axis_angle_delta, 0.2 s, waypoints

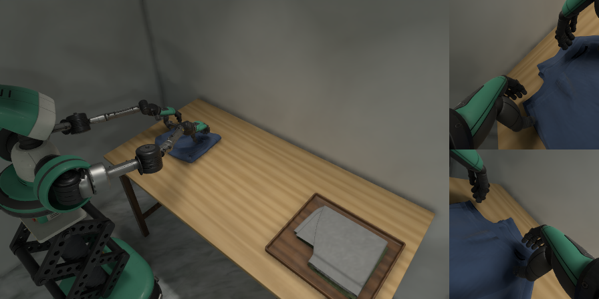R 759 -94 835, 21 5 -98, 94 25 21, 55, tips 15 11 124, 21 83 125, 4 79 126, -13 80 122, -28 83 109. L 755 99 829, 20 -5 -98, -95 24 -20, 53, tips 15 -11 124, 21 -79 126, 4 -79 125, -13 -81 122, -28 -83 110. Base. Camera -117 -1111 1930, 54 51 -67, 65 -75 -5

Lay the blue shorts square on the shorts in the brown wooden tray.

right position: 1.3 0.1 0.4; rotation: 0.24 -0.96 0.15 3.4; gripper: 5.6; thumb: 0.0 0.0 0.1; index: 0.0 -0.1 0.0; middle: 0.0 0.2 0.0; ring: 0.0 0.2 0.0; little: 0.0 0.0 0.0
left position: 1.3 0.0 0.4; rotation: -0.27 -0.96 0.00 3.6; gripper: 5.5; thumb: 0.0 0.0 0.0; index: 0.0 -0.3 -0.1; middle: 0.0 -0.4 0.0; ring: 0.0 -0.1 0.0; little: 0.0 -0.1 0.0
base: 0.0 0.0 0.0
